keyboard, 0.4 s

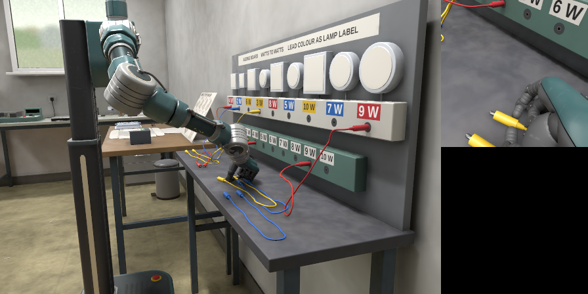R 43 308 1055, -32 88 35, 72 -2 70, 6, tips 18 31 107, 19 59 108, 7 44 64, -10 43 55, -23 41 52. Base. Camera 1085, 0 18 98, 100 3 0

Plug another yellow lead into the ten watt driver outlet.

> z5 thumb -1 0 -1 index -1 4 0 middle 0 0 9 ring 0 -3 12 little 0 -2 7 B 0 0 -0.1
